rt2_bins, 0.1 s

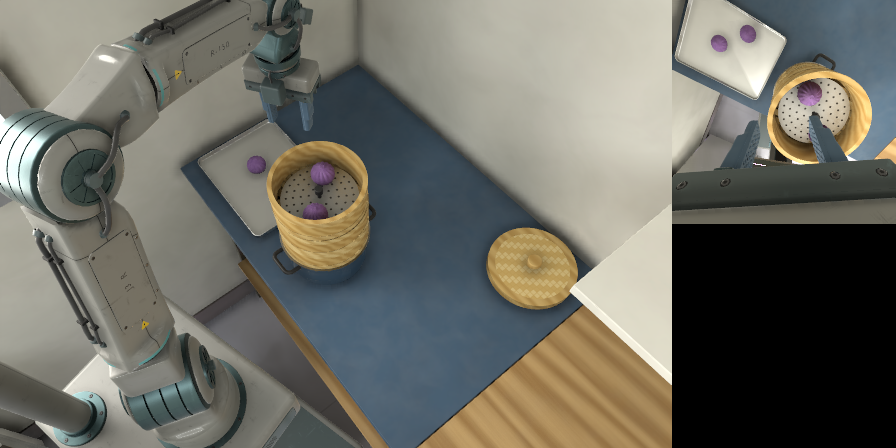R 496 107 359, 0 0 -100, 29 -96 0, 54. Camera 67 -350 1042, 38 34 -86, 59 -81 -5

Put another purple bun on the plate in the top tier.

0 137 140 117 129 128 120 130
